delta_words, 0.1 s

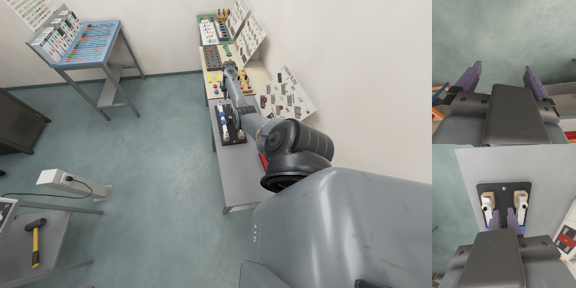R 76 696 769, 1 100 0, 96 -1 29, 18. L -469 705 -243, 0 100 0, 22 0 98, 94. Base. Head -77 60. Camera 1673, 0 87 50, 100 0 0

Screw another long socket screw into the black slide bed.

R left 8 near 1 ccw 25 L right 0 B500500500 E500500
